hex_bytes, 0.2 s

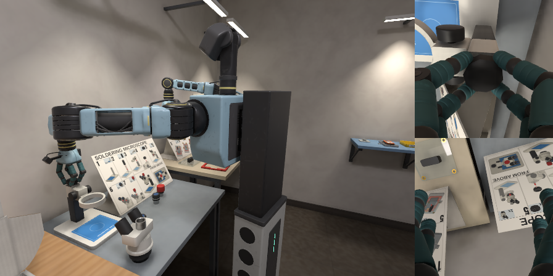R -222 182 1219, 0 100 0, -63 0 -78, 112, tips 19 -66 131, 19 66 131, -19 66 131, -19 -66 131. L -549 364 790, 0 100 1, -93 -1 37, 19, tips 20 17 129, 19 -19 130, -19 -16 130, -19 16 130. Base. Camera 559, 0 22 97, 100 -1 0

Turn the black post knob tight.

8008008008008008000008008008008008008008008008008008008007FC7FB808807804D14F63800800800800800800800800800800800800800800800
